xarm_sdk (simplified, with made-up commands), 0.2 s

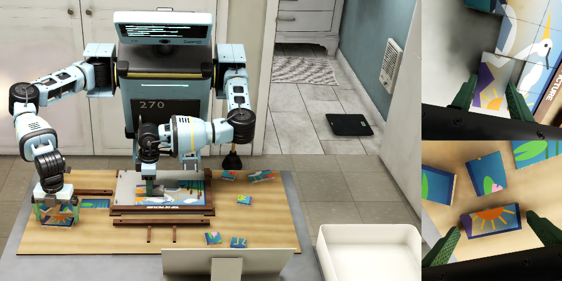R 593 -333 32, 0 0 -100, 10 100 0, 110. L 445 -47 38, 0 0 -100, 100 0 0, 47. Base. Camera 1920 44 1173, -84 6 -54, 5 100 4
right.set_servo_cartesian([592.8, -332.8, 31.6, 179.7, 0.2, 174.5])
right.set_gripper_position(850)
left.set_servo_cartesian([444.8, -47.5, 37.6, -179.9, 0.2, 89.8])
left.set_gripper_position(364)
base.move(0.0, 0.0, 0.0)

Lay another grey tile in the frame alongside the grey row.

right.set_servo_cartesian([592.7, -332.8, 23.9, 179.7, 0.3, 174.5])
right.set_gripper_position(703)
left.set_servo_cartesian([444.7, -46.1, 35.4, -180.4, 0.2, 89.8])
left.set_gripper_position(441)
